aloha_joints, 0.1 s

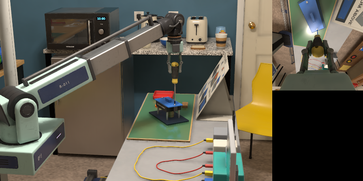R joints -48 106 176 174 0 -105 122, 577 577 270, 1 1 -100, 96 26 2, 32. Torso joints 580. Base. Camera 763 -1479 779, -17 94 -28, 98 17 -2
[-0.831, 1.857, 0.176, 0.174, -0.003, -1.840, 2.135, 0.33, 0.580, 0.000, 0.000, 0.000]

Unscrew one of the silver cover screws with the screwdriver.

[-0.831, 1.853, 0.176, 0.173, -0.002, -1.836, 2.134, 0.00, 0.580, 0.000, 0.000, 0.000]
